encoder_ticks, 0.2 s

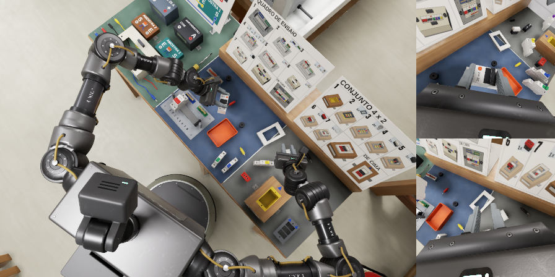R joints 60 61 -73 119 -42 -34 -81, 563 -283 1062, 64 30 -71, 42 -91 0, 24. L joints 89 25 -124 91 -7 0 -92, 606 40 1024, 28 -69 -67, -93 -38 0, 45. Torso joints 889. Base. Camera 218 -131 2184, 17 12 -98, 55 -83 0
2728,2740,1218,3400,1574,1666,1128,24,3059,2335,632,3086,1967,2051,996,45,889,0,0,2048

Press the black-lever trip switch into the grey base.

2729,2741,1218,3401,1573,1666,1130,24,3068,2417,623,3104,1944,2212,842,32,888,0,0,2048
